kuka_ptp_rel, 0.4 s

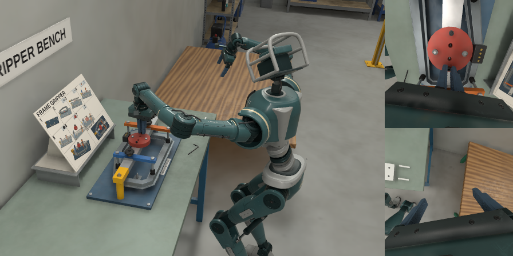R joints 129 66 -103 105 -86 90 -4, 477 -340 255, 40 -4 -91, 61 -73 30, 110. L joints 116 55 -108 80 -77 96 124, 506 373 167, 0 1 -100, 98 18 0, 9. Torso joints 336. Base. Camera -434 1545 1086, 43 -74 -51, -85 -52 5

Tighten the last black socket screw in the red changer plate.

L: PTP_REL {A1 -2.63, A2 0.22, A3 3.90, A4 -0.42, A5 -1.67, A6 1.75, A7 -46.68}
L: GRIP(0.0)
